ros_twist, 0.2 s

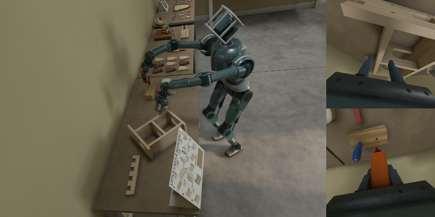R 640 -345 263, 39 -21 -90, 48 88 0, 42. L 695 67 186, 49 10 -86, -21 98 0, 45. Base. Camera 987 1311 1386, -19 -71 -68, -90 41 -17

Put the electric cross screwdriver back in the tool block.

right_twist: {linear: {x: 0.002, y: 0.000, z: -0.057}, angular: {x: 0.00, y: 0.00, z: 0.00}}
right_gripper: {position: 0.032}
left_twist: {linear: {x: 0.000, y: 0.000, z: 0.000}, angular: {x: 0.00, y: 0.00, z: 0.00}}
left_gripper: {position: 0.045}
cmd_vel: {linear: {x: 0.000, y: 0.000}, angular: {z: 0.00}}
